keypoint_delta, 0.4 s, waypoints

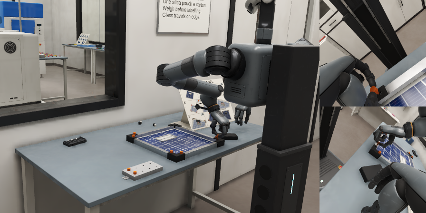R 508 545 1890, 0 100 0, -77 0 -64, 39, tips 17 19 124, 26 75 125, 6 74 125, -13 40 66. L 333 568 1670, 0 100 0, -69 0 73, 2, tips 17 -31 107, 25 -55 109, 6 -45 64, -14 -42 57. Base. Camera 620, 1 24 97, 100 -4 0

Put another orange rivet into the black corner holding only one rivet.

R499500500504501503497501497t500499500i500500500m500500500r500500500 L501502497501500499495500505t502495498i500506497m500500500r500501500 B500500500
